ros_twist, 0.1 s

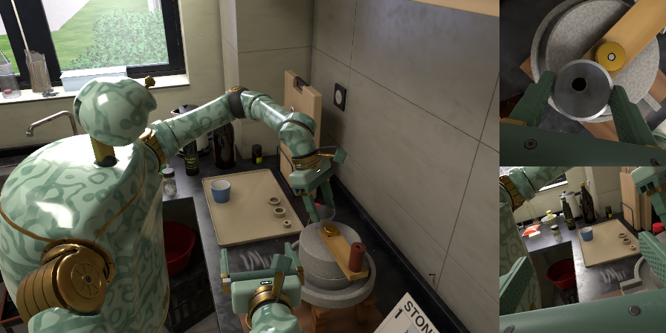R 387 -122 363, -15 99 -7, 99 15 -1, 110. L 548 110 290, 30 -24 -92, -65 -76 -1, 58. Base. Camera 400 -670 863, -3 87 -49, 100 2 -3

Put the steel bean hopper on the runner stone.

right_twist: {linear: {x: 0.000, y: 0.000, z: 0.000}, angular: {x: 0.00, y: 0.00, z: 0.00}}
right_gripper: {position: 0.110}
left_twist: {linear: {x: -0.006, y: 0.000, z: -0.021}, angular: {x: 0.00, y: 0.00, z: 0.00}}
left_gripper: {position: 0.048}
cmd_vel: {linear: {x: 0.000, y: 0.000}, angular: {z: 0.00}}
